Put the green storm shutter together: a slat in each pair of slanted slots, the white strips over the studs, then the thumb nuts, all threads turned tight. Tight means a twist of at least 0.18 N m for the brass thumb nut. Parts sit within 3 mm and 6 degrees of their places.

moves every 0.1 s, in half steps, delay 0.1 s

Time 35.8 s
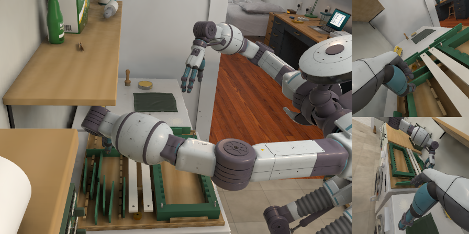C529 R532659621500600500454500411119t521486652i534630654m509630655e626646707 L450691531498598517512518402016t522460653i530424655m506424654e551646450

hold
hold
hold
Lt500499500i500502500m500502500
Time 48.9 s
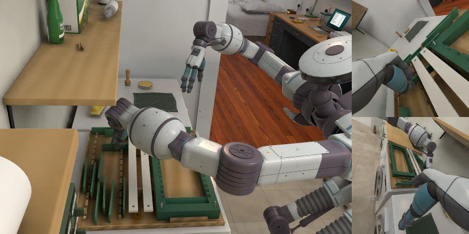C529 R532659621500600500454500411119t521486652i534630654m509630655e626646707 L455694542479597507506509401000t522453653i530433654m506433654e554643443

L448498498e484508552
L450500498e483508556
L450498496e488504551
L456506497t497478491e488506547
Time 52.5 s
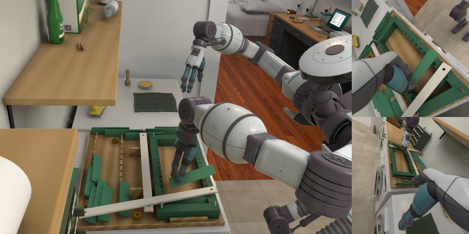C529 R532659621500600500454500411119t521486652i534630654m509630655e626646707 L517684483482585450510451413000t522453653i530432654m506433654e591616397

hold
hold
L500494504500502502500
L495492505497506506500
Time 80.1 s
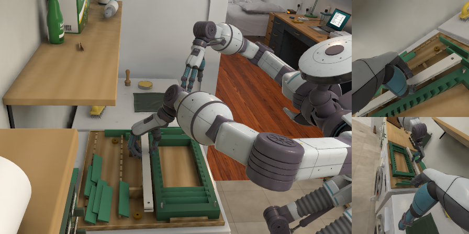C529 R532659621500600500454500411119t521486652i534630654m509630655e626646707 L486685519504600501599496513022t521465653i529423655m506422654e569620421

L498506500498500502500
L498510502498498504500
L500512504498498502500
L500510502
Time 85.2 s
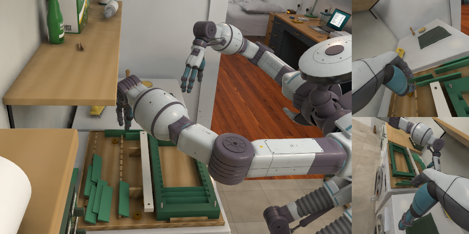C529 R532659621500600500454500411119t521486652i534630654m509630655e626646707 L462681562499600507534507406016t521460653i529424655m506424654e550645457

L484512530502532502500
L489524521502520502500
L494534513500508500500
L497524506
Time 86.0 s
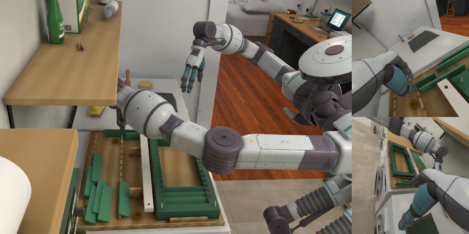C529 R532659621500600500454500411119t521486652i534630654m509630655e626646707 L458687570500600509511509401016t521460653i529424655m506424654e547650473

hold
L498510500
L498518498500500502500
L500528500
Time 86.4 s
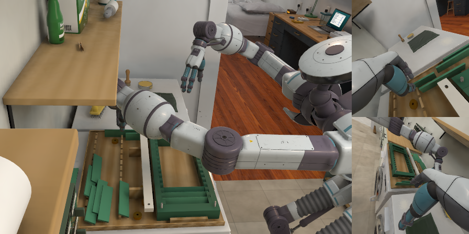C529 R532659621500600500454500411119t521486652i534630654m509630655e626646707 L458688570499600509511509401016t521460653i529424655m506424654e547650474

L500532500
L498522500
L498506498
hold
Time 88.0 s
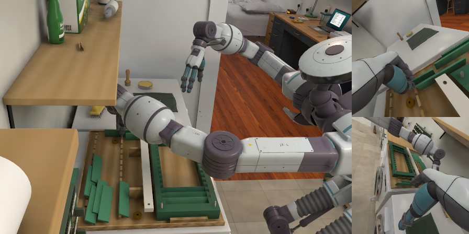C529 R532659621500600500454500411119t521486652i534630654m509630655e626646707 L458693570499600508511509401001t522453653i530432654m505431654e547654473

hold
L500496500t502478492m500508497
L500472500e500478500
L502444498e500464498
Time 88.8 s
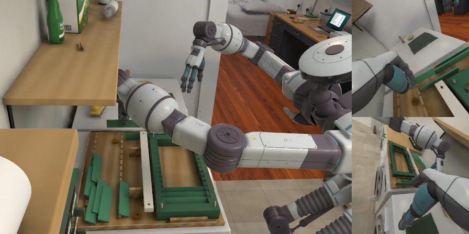C529 R532659621500600500454500411119t521486652i534630654m509630655e626646707 L462678565499600505511505401000t522452653i531432654m506431655e547645469

L568496420482500498500e524476402
L570498418480500498500e527478409
L572498420480500496500e528476419
L572498422482500496500e532476421
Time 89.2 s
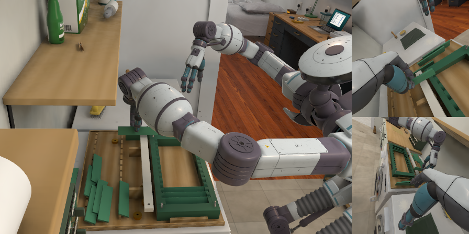C529 R532659621500600500454500411119t521486652i534630654m509630655e626646707 L477676547499600491511491401000t522452653i531432654m506431654e552639448

L572496420482500496500e533476425
L572500418480500496500e535480430
L570498420480500496500e538478432
L570498422480500496500e540474436
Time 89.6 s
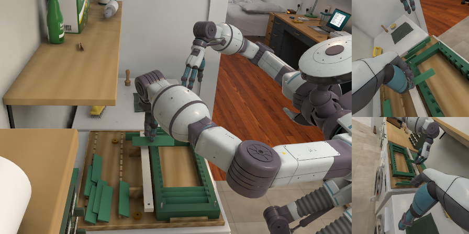C529 R532659621500600500454500411119t521486652i534630654m509630655e626646707 L493676529500598478511478403000t522452653i531432654m506431655e560634431

L570498422480500496500e542476439
L570498420480500496500e544482439
L570498420480500498500e543484443
L568502424482500498500e545486447
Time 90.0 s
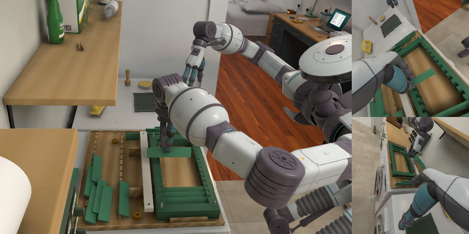C529 R532659621500600500454500411119t521486652i534630654m509630655e626646707 L508675511501593464511465407000t522452653i531432654m506431655e569629417

L554514438482500496500e533494460
L536528452484500496500e521496476
L520542472486500496500
L508540485490500497500t503478492m501509496
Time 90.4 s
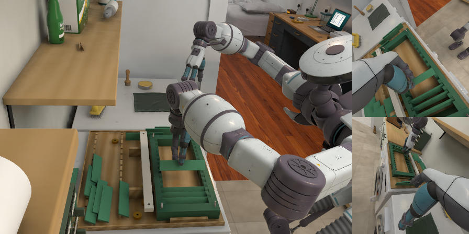C529 R532659621500600500453500411119t521486652i534630654m509630655e626646707 L519679498502589454511454412000t522452653i531432654m506431654e577628407

L503526494
L500508498498500500500
hold
hold
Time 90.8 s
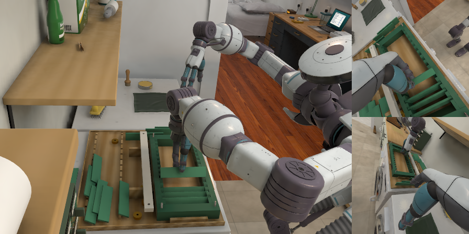C529 R532659621500600500454500411119t521486652i534630654m509630655e626646707 L519683497503587451510450414000t522453653i531432654m506431654e577629407

hold
hold
L500502500498502502500
L500504500495502505500
L500504500493502507500
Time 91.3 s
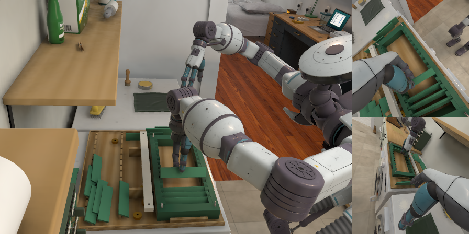C529 R532659621500600500454500411119t521486652i534630654m509630655e626646707 L519684497502586449510450414000t522453653i531432654m506431654e577629407

L498504500495502505500
L498508498
L501510494
L505508495
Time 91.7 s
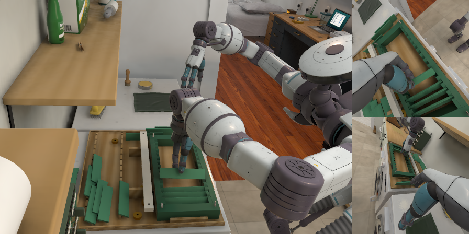C529 R532659621500600500454500411119t521486652i534630654m509630655e626646707 L519685496499585447511448416000t522453653i531432654m506431655e577629407

L507506495
L503508494500498498500
L499512492501496494500
L499518488
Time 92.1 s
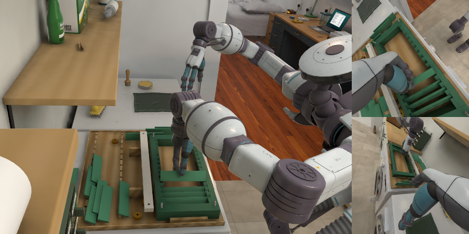C529 R532659621500600500454500411119t521486652i534630654m509630655e626646707 L519687495500585447511448416000t522453653i531432654m506431655e578630406

L500518486500498496500
L500518486
L500518486
L501518488e507500493
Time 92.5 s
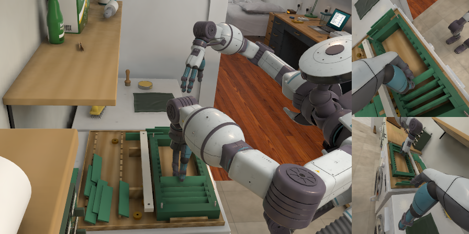C529 R532659621500600500454500411119t521486652i534630654m509630655e626646707 L519691492503585448511448416000t522453653i531432654m506432655e578632405

L501516488e507500493
L501510494
L500504498
hold
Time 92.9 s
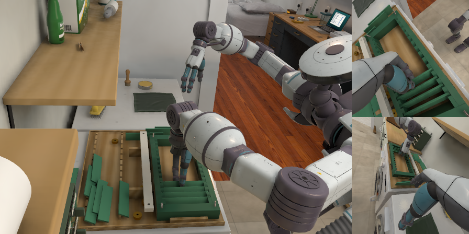C529 R532659621500600500454500411119t521486652i534630654m509630655e626646707 L520693490503585448511448416000t522453653i531432654m506432655e580633403

hold
Lt502483494i498511495m500507496
Lt501494499i499504499m500502499
Lt500501500i501500500m500499500
Li501499500
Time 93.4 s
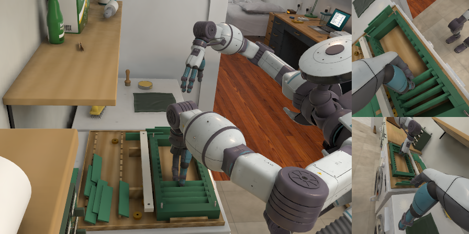C529 R532659621500600500454500411119t521486652i534630654m509630655e626646707 L520693490503585448511448416002t522453653i530431655m506431655e580633403

Lm500499500
Lt500500499i500499500m500499500
Lt500502500i500497500m500497500
Lt500506500i500493500m500494500
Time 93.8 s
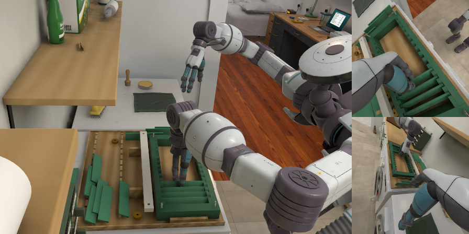C529 R532659621500600500454500411119t521486652i534630654m509630655e626646707 L520693490503585448511448416005t522455653i531430655m506429655e580633403

Lt500506500i499494500
Lt500504500i499496500
L500498502
L499480510
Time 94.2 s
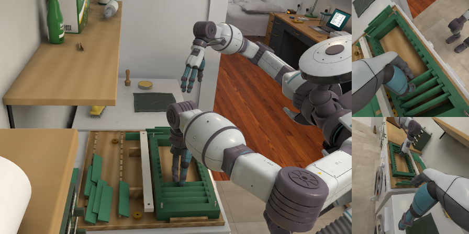C529 R532659621500600500454500411119t521486652i534630654m509630655e626646707 L520693490503585448511448416016t522460653i530424655m506424655e580633403

L495458522502500500500t499500500
L490438529510500501500
L482434534516500500500e493484511
L464458550520500500500e481492524
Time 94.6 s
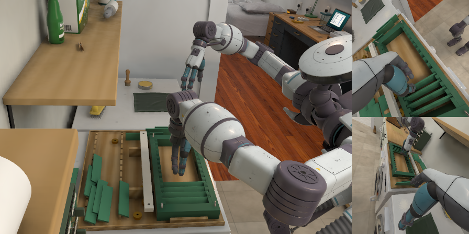C529 R532659621500600500454500411119t521486652i534630654m509630655e626646707 L518683495502588452511452413016t521461653i530424655m506424655e578630405

L449488572522500501500e463510542
L441502586520500500500e456520551
L441506590520500502500e455520555
L443502588522498503500e459520553
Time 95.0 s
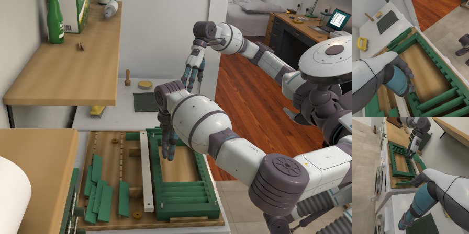C529 R532659621500600500453500411119t521486652i534630654m509630655e626646707 L507680512502594466511466407016t521461653i530424655m506424655e571631413

L445504586522500503500e461524554
L443502586522500503500
L443504586522500503500
L441506586522500503500e467532558
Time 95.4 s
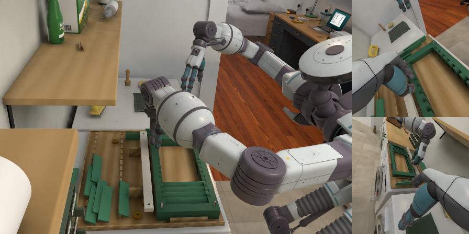C529 R532659621500600500454500411119t521486652i534630654m509630655e626646707 L495680531502598481512481403016t521461653i530424655m506424655e562636426

L441506586522500505500e466526564
L443504588522500505500e470528565
L445504586522498503500e472530567
L446510582522498503500e476532564
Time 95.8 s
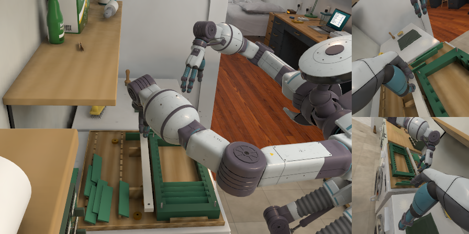C529 R532659621500600500454500411119t521486652i534630654m509630655e626646707 L482681551501600497512497401016t521461653i530424655m506424655e555642440

L451516575520500504500
L466530550512500503500
L483536524506500503500
L495526507
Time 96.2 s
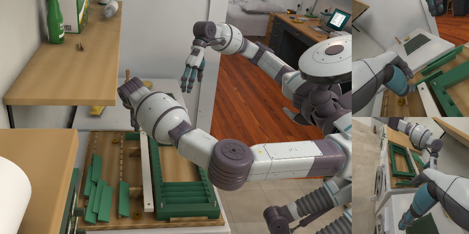C529 R532659621500600500454500411119t521486652i534630654m509630655e626646707 L473685565500600508512508401016t521461653i530424655m506423655e550648454

hold
hold
hold
L500502500
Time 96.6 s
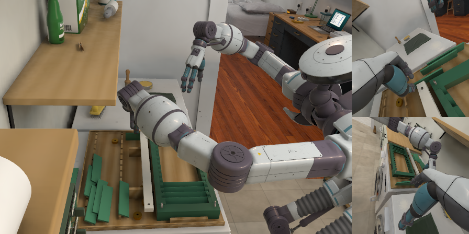C529 R532659621500600500454500411119t521486652i534630654m509630655e626646707 L473687565499600508512509401016t521461653i530424655m506424655e550651454

hold
L500502500
L500510500
L500520500
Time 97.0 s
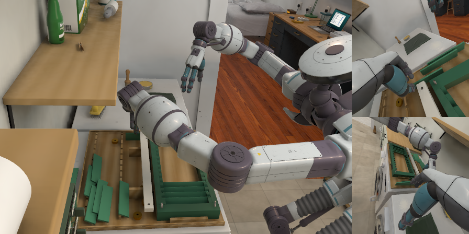C529 R532659621500600500454500411119t521486652i534630654m509630655e626646707 L473687565499600508512509401016t521461653i530424655m506424655e550651454

L500530500500498500500
L500532500e500512496
L500520500e500504498
hold
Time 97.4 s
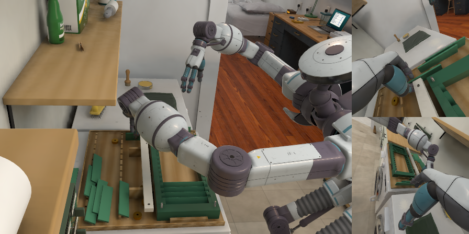C529 R532659621500600500454500411119t521486652i534630654m509630655e626646707 L473694565499600508513508401016t521461653i530424655m506424655e551654453

hold
hold
Lt500499500i500501500m500503499
Lt500496500i500505500m500506499
hold
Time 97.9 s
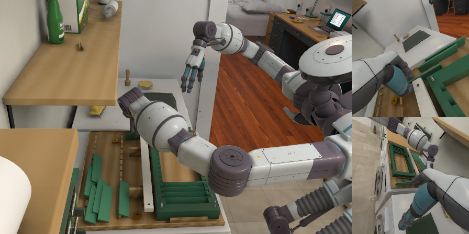C529 R532659621500600500454500411119t521486652i534630654m509630655e626646707 L473694565499600508513508401016t521460653i530424655m506424655e551654453

Lt500496500i500505500m500504500
Lt500496500i500505500m500504500
Li500505500m500504500
Lt500496500i500505500m500504500
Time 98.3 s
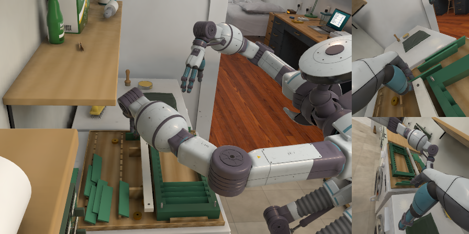C529 R532659621500600500454500411119t521486652i534630654m509630655e626646707 L473694565499600508513508401006t521456653i530430655m506430654e551654453

Lt500496499i500503499m500500499
Lt501487495i499508496m500503498
Lt503478492i499513494m500505497
Lt503477491i499514494m500507497
